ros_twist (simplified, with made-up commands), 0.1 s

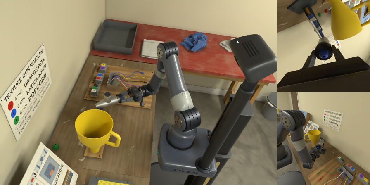R 432 -174 190, 82 57 0, -56 80 19, 55. Base. Camera 317 822 1186, 1 -73 -68, -99 -11 10

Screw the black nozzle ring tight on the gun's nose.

twist: {linear: {x: 0.000, y: 0.000, z: 0.000}, angular: {x: 1.52, y: 1.05, z: 0.00}}
gripper: {position: 0.043}
cmd_vel: {linear: {x: 0.000, y: 0.000}, angular: {z: 0.00}}
